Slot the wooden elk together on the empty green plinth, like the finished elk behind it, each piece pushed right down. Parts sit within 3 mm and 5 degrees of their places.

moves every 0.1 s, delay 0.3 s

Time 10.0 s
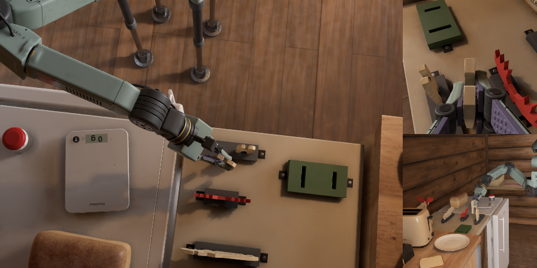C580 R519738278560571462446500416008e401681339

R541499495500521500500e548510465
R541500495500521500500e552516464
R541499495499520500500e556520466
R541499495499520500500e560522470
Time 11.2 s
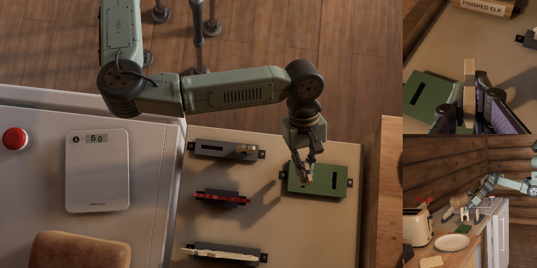C580 R566737271511571430401501485008e469697311

R501509500500512501500e520500506
R500513500500508500500e512500504
R499515500
R500515500
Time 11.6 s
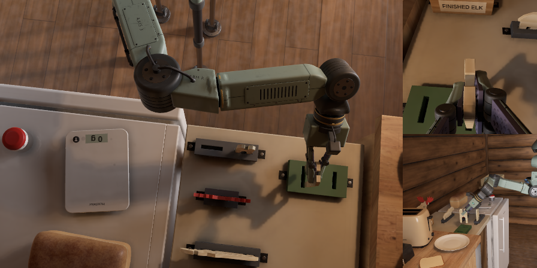C580 R570739271494571430400500509008e483698314

R500509500
hold
hold
R500500500
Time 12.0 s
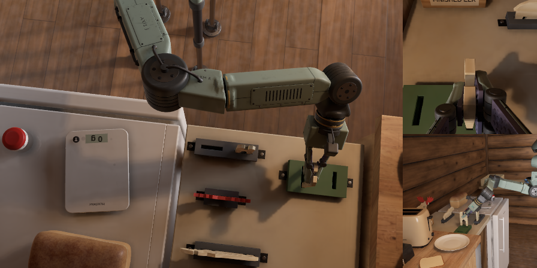C580 R570745271491571430401500512008e484699314

hold
R500502500
R500505500
R500508500
R500510500
